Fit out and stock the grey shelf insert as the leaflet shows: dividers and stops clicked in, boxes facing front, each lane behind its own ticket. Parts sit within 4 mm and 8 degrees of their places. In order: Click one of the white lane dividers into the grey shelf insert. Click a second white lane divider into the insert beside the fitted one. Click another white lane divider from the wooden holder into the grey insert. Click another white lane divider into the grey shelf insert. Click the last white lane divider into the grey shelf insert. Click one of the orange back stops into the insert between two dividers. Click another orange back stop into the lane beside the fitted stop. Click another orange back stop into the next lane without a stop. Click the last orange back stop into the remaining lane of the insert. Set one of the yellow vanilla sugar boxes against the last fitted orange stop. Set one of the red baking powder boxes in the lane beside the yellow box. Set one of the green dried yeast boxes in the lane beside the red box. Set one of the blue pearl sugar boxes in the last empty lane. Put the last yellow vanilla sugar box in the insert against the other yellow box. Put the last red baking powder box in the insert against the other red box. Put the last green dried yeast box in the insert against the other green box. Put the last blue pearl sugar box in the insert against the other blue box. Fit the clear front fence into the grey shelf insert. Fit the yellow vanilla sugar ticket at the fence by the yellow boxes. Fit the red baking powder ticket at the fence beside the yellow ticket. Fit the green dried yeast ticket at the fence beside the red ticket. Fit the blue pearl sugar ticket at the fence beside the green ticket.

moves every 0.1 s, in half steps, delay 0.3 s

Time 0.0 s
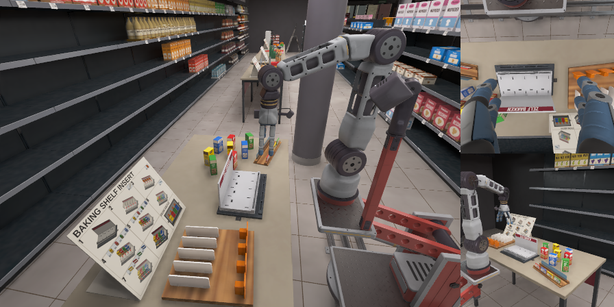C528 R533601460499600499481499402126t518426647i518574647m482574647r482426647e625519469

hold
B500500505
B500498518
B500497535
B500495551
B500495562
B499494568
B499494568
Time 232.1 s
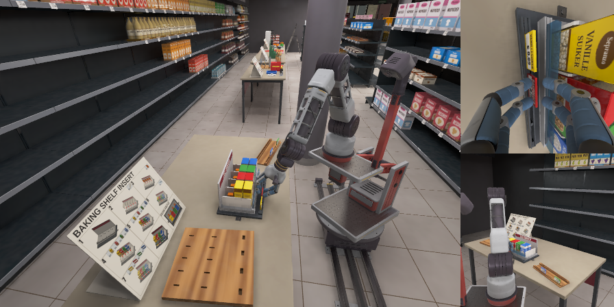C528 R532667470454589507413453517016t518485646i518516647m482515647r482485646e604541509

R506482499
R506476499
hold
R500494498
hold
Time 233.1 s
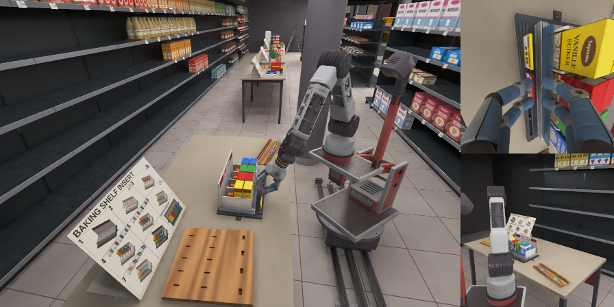C528 R533663469454589508413454517012t518486647i518514647m482514647r482486646e606539511

R558496592495508485500i500504500
R550500601494508482500
R541502603494508480500
R537502604494510480500
R537502606494510480500
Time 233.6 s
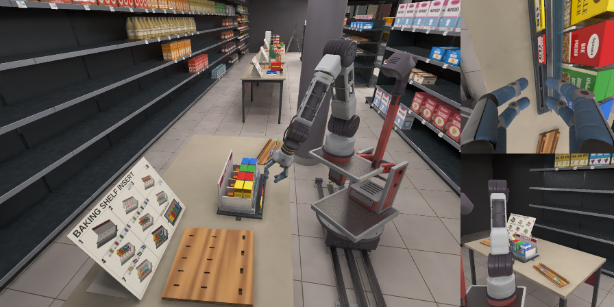C528 R546658487463593506410463523028t518478647i518522647m482522647r482478646e615530523

R536500608494510480500
R532500607496510479500
R532500607496510479500
R530502607496508481500
R530500607497508483500
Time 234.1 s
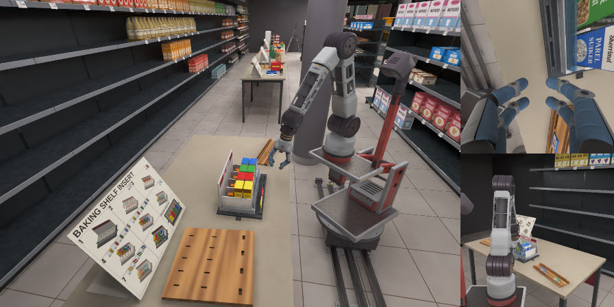C528 R556659515480598502408480533028t518478647i518522647m482522647r482478646e620524539

R530502607499508484500
R530500607499506485500
R530502609
R528500608
R528502608502500498500
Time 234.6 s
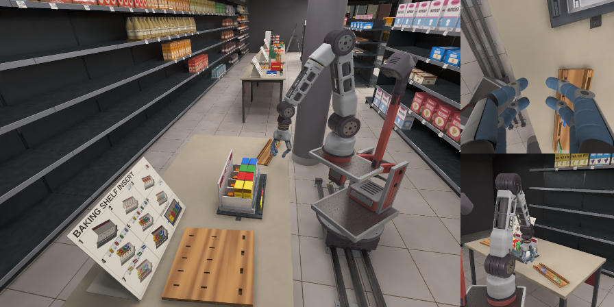C528 R564659544496600499408497540028t518478647i518522647m482522647r482478646e624522551

R526502610
R524502609
R520502609
R514502605
R508502598
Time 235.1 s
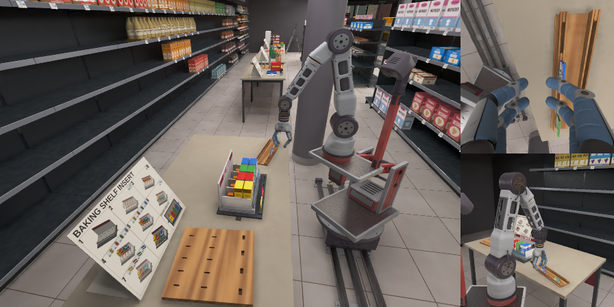C528 R572659573498600499409499541028t518478647i518522647m482522647r482478646e627521560

R496502585
R486504573
R485512558
R489516543
R493512523
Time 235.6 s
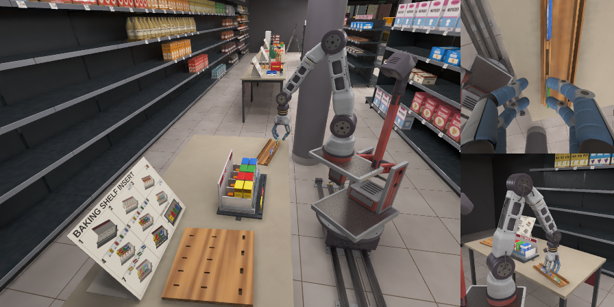C528 R574660598498600499409499541028t518478647i518522647m482522647r482478646e625522569

R498504508500500500500
hold
hold
R500520502t500502500i500498500m500498500r500501500
R501540504t500505500i500495500m500495500r500505500
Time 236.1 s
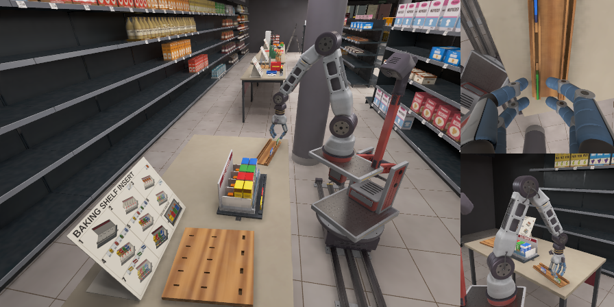C528 R572662606499600499409499541028t518478647i518522647m482522647r482478646e620525575

R502542502t500505500i500495500m500495500
R502530500t500505500i500495500m500495500r500505500
R500516500t500505500i500495500m500495500r500505500
R500504500t500505500i500495500m500495500r500505500
Rt500505500i500494500m500495500r500505500
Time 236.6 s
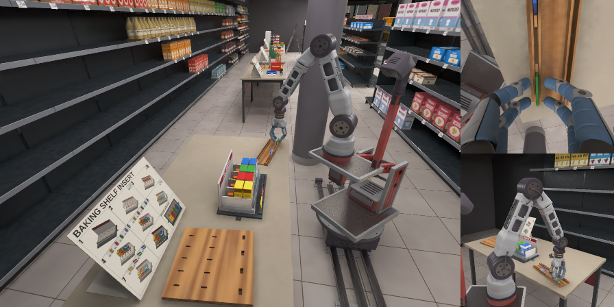C528 R572669606499600499409499541019t518483647i518518647m482518647r482482646e616527578

Rt500505500i500494500m500495500r500505500
Rt500505500i500494500m500495500r500505500
Rt500505500i500494500m500495500r500505500
Rt500501500i500499500m500495500r500505500
R500496500m500499500r500502500
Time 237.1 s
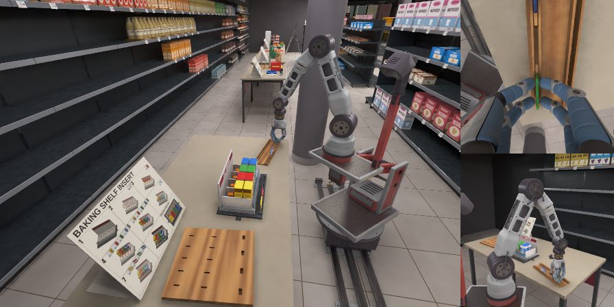C528 R572670606499600499409499541004t518490647i518510647m482511647r482489647e614528579

R500480500t500505498i500492497m500494498r500505498
R501462496t500509496i500487494m500489495r500510495
R505448477t500511495i500484492m500485492r500513493
R511446451502498502500i500485493m500486493
R512464423501496504500
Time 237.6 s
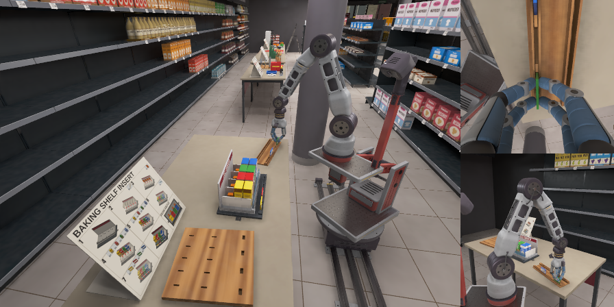C528 R572667606499600500409499541000t518492647i518508647m482508647r482492647e616527578

R510488404501496504500m500488494
R500502396501496504500
R490502394501496506500
R482502394499494506500
R478502395499494506500
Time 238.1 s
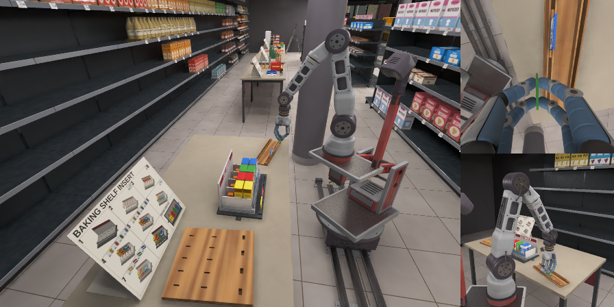C528 R574659588496600501408496539000t518493647i518508647m482507646r482492646e628521566

R475504396499494506500
R473504396500494508500
R471504396500494508500
R469504395501492506500
R469504395501492506500
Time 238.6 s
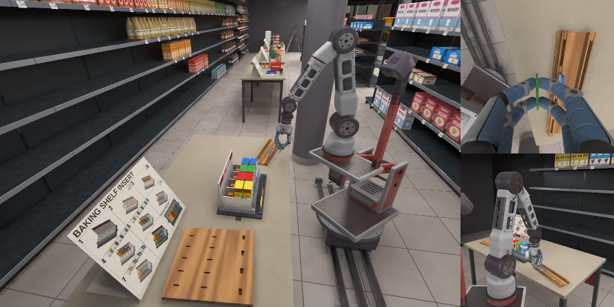C528 R570659563491600502407491534000t518493647i518508647m482507646r482492646e630520557

R469504395501494506500
R467504397501494506500
R465504396500494508500
R465504396500494508500
R465504398501494506500
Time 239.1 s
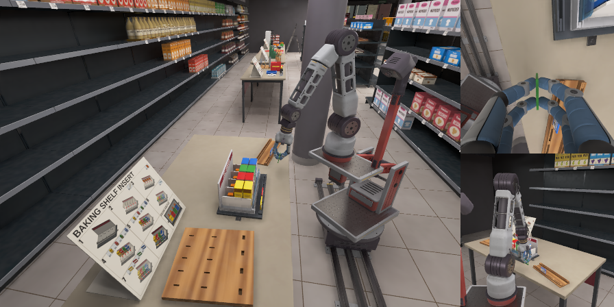C528 R561660533485599503405484528000t518493647i518508647m482507646r482492646e625522548

R462504400501494506500
R459504403499494506500
R456504411499494504500
R456504421501496504500
R455504435501496504500
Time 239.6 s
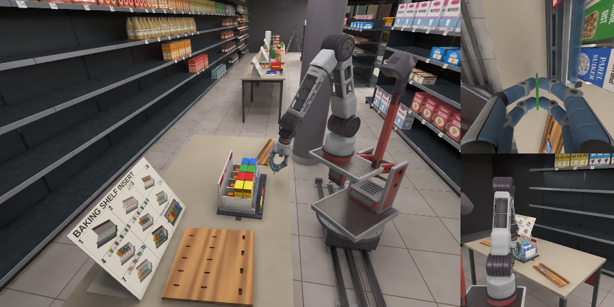C528 R552661506478598504405478523000t518493647i518508647m482507646r482492646e617526536

R456506450
R461512463500498502500
R471516471
R483510484500498502500
hold
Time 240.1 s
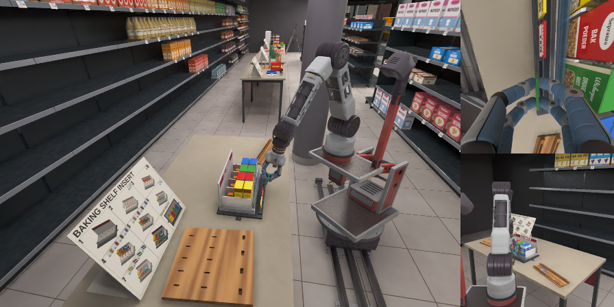C528 R540662488476597504405475519000t518493647i518508647m482507646r482492646e608532524

R500500500500500502500
hold
hold
R500506502
R498514502502498502500
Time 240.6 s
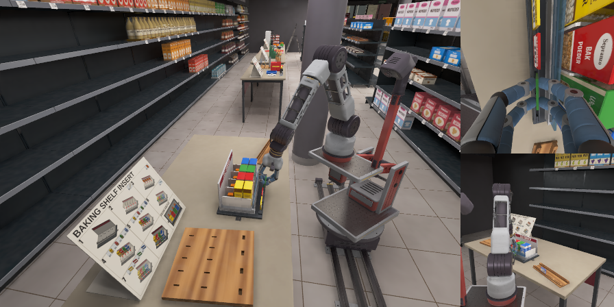C528 R537664485475597504405474519000t518493647i518508647m482507646r482492646e605535521

R498516502
R500514500
R500514502
R498514502
R498510502500500502500
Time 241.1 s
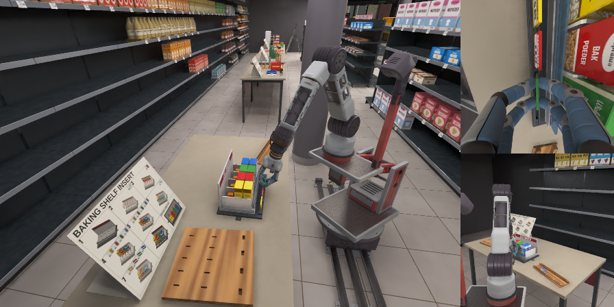C528 R537667485473596504405473518000t518493647i518508647m482507646r482492646e604536520

R498510502501500506500
R498508502503500513500
R498508500504500517500
R500506500503500513500
hold
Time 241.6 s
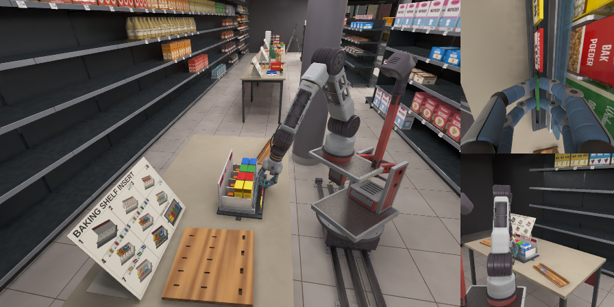C528 R536669486470595505406470517000t518493646i518508647m482508646r482493646e602537519

hold
hold
R500500500500500500500m500486494r500511496
hold
hold
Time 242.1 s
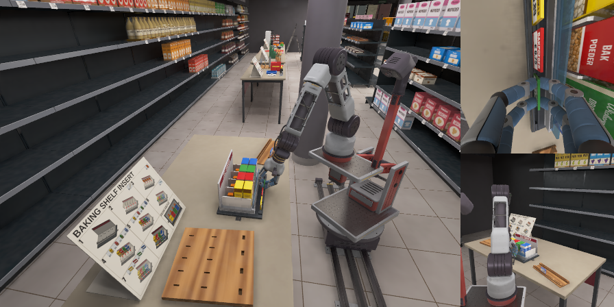C528 R536670486464593506409463517000t518494646i518508647m482508646r482493645e604537518

hold
R500500500
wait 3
R498504500501500504500t500506497i500489495m500490495r500508497
R498506500501502506500t500502499i500497499m500497499r500502499
R498506500500502508500t500499500i500501500m500501500r500499500
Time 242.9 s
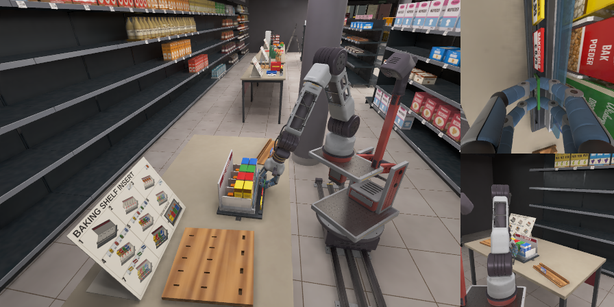C528 R536670486464593506409463517000t518493646i518508647m482508647r482493646e604537518

R498506500502502509500
R500502500502500509500t500499500m500500499r500499500
R500498500502500509500t500499500i500500499m500500499r500499500
R498490500500500508500t500496500i500503500m500503500r500496500
R496486499t500494500i500505499m500504500r500494500
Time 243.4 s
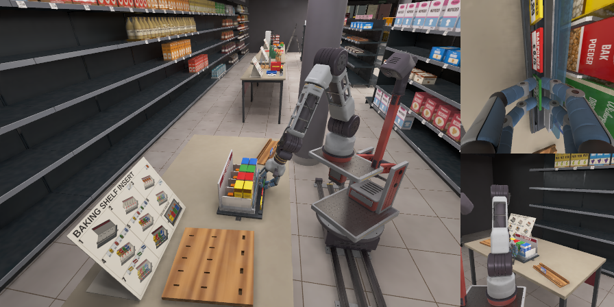C528 R536670486458591507411458517003t518492646i518511648m482511647r482492646e604537517

R494488501
R494494501i500502499r500498500
R494498501
Ri500499500
R500496500t500501500
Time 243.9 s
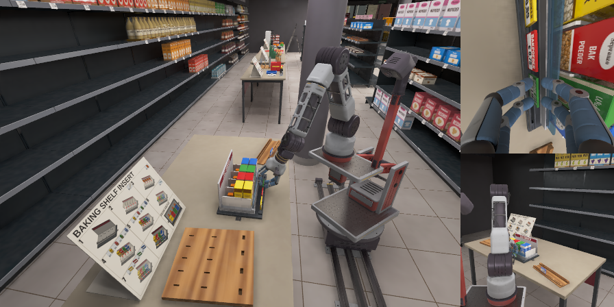C528 R535668486454589508413454517013t518486646i518515647m482514647r482486646e606536517

R504490499
R506482499
R506478499
R504484499
hold
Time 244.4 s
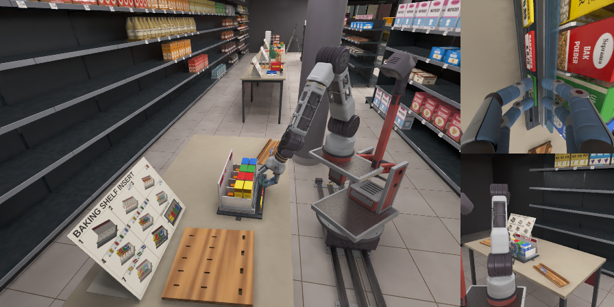C528 R535667486454589508413454517012t518486646i518514646m482515647r482486646e606536518

hold
hold
R510482512500502500500t500496500i500504500m500503499r500496500
R523466527498502498500t500492500i500507500m500507499r500492500
R544470550497504493500i500508500m500507500r500492501
R556488571496506489500t500495500i500505500
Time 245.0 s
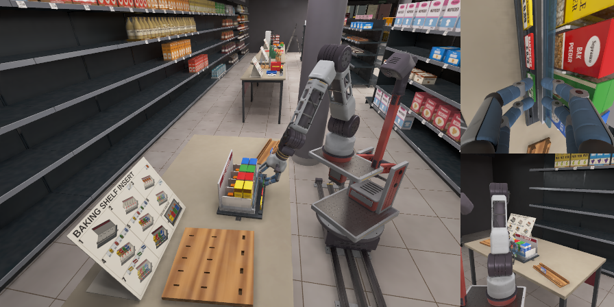C528 R536664486454589508413454517011t518486646i518514646m482515647r482486646e608534519

R555496586495506487500
R547500594493506484500
R540500601494508482500
R533500603496510483500
R529500602496510483500
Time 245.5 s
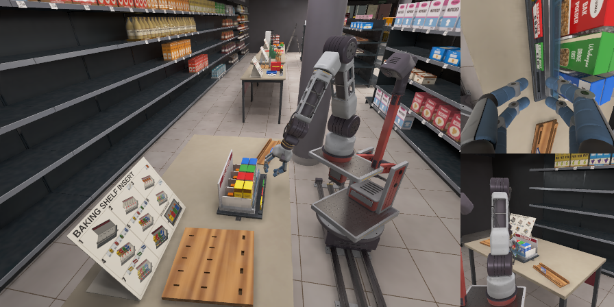C528 R547658500460592506411460522027t518478646i518522646m482521646r482478647e618527531

R527500604496508481500
R522500605496508481500
R520500605496508483500
R517500604496508483500
R513500603497508483500
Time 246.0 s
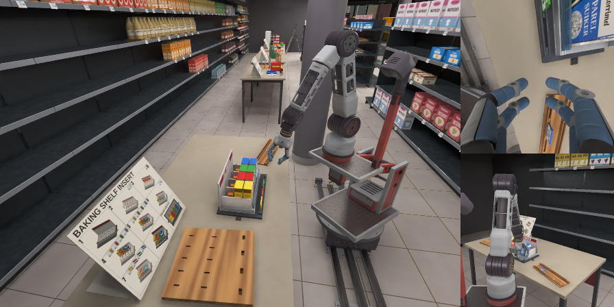C528 R556659527476597504408476530028t518478646i518522646m482522647r482478647e624522545

R503500599497508485500
R497500591499506485500
R487502579501504488500
R483506568500504492500
R485510552501502494500
